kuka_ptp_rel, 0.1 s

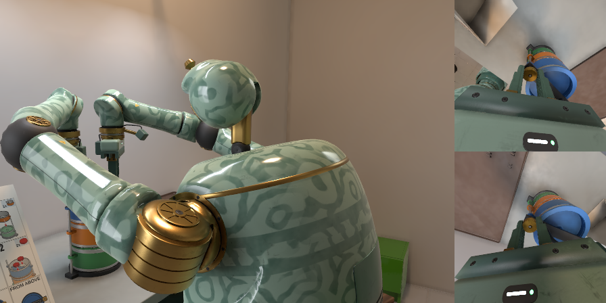R joints 122 20 -86 70 -127 133 146, 594 -120 223, 0 -1 -100, -60 80 0, 24. L joints 127 6 -96 58 -111 122 45, 594 32 224, 0 0 -100, 56 -83 0, 25. Torso joints 202. Base. Camera -214 641 462, 50 -86 -14, -86 -50 1

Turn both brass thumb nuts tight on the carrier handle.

R: GRIP(16.2)
L: GRIP(15.5)
